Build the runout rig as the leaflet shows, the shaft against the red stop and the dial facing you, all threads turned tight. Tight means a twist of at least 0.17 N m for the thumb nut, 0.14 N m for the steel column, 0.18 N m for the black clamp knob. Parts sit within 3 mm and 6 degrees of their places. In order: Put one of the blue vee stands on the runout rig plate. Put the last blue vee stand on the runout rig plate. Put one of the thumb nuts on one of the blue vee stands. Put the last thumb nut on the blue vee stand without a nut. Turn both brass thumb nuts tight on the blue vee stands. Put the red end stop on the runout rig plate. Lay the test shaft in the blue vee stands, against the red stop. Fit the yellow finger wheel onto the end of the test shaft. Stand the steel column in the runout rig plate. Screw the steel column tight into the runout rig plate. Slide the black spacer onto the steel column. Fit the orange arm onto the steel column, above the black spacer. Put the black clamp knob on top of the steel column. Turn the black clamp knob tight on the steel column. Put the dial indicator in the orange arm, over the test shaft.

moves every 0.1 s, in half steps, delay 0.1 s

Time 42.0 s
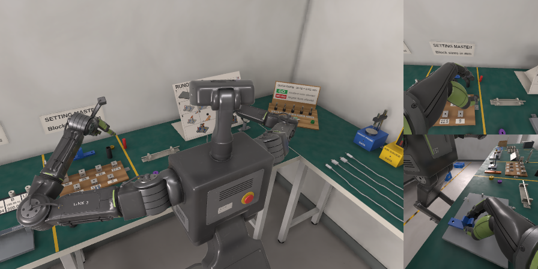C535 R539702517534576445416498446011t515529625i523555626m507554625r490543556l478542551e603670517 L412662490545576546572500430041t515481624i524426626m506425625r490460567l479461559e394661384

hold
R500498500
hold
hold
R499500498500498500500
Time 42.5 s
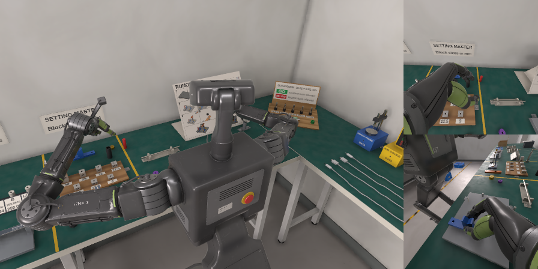C535 R540703516534576445416498446011t515529625i523555626m507554625r490543556l478542551e603670517 L412662490545576546572500430041t515481624i524426626m506425625r490460567l479461559e394661384

R500502500500500500500
R503502501500504500500
R503502501
R502502499t500516495m499492496
R501506497500498500500
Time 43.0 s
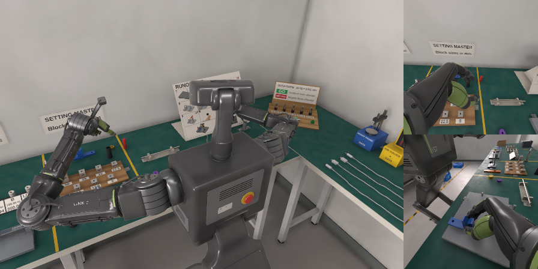C535 R540704517534576444415498447011t515529625i523555626m507554625r490543556l478542551e603670516 L412662490545576546572500430041t515481624i524426626m506425625r490460567l479461559e394661384

R501512497
R499510498
R500506500
hold
hold
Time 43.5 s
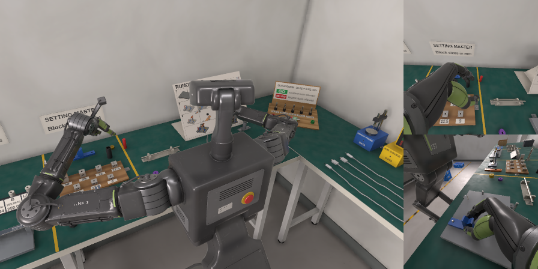C535 R540707516534576444416498446011t515529624i523555626m506554625r490543556l478542551e603671516 L412662490545576546572500430041t515481624i524426626m506425625r490460567l479461559e394661384

hold
Rt500508498i500497499m500496498 L482510505498502504500t500497500i500502500m500501500r500500499
Rt499500500i500499500m500499500 L458524513494506509500t501489499i499506499m500504499r500500498l500500499
Rt500498500i500502500m500502500 L438540522492510513500t500496500i500503500m500502500r500500499l501500500
Rt500496500i500504500m500504500 L424548526488510515500t501489498i500506499m500506499r500499498l500500499
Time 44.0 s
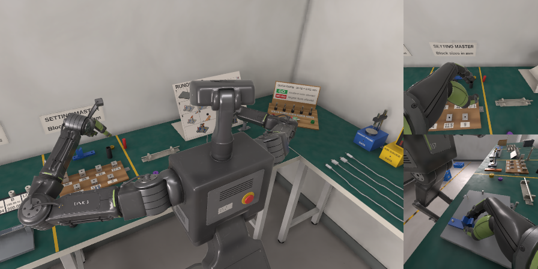C535 R540707517534576444416498446013t515527625i524556626m506555625r490543556l478542551e603671516 L406666492543580542569501428032t515475624i523429625m506427625r490460565l479461559e394661385

Rt500491499i501515499m500514499r500499502l500499501 L418552528488510518500t499504501i500498501m500500501r500500501l500500501
R502496499i500515499m500514500r500498504l501497503 L417552526489512517500i500497500
R499482503t500497500i500511500r500499503l501498505 L417552526489512517500t499507501
R496466508t500503500i499503500r500499506 L418552528488510518500
R493450507500504500500l500500502 L418552528488510518500
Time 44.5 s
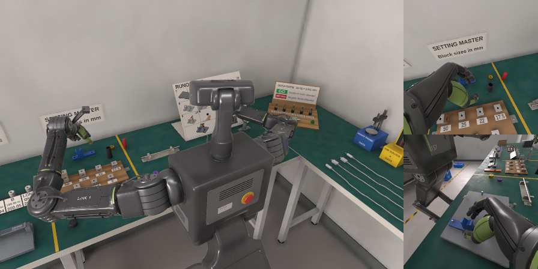C535 R539704517534576444416498446036t515519624i524571625m506570625r490541560l479539554e602671517 L382681500535589528561502420035t515478624i523428625m506428625r490460566l479461560e394665395

R493440504500512500500i500499500r500499505l500501503 L420550527488510518500
R498442494500528500500 L429544523489510517500
R501450483500544500500l500500503 L441536520490508514500
R495454489500552500500r500500501 L458524513492506510500
R487452502500554500500e549468472 L472514509496504508500
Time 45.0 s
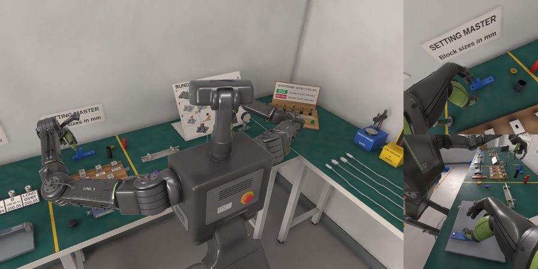C535 R537691517522576439407498464032t515523624i524570626m506570625r490540565l478540558e609666514 L364694506525595516553500415036t515479624i524427625m506428625r490460566l479461560e396666411

R478456514500554500500l501500501 L484508506
R475462524500552500500 L492502503
R474470529502552499500 L497500499
R473474535502552499500
R474476537500552500500
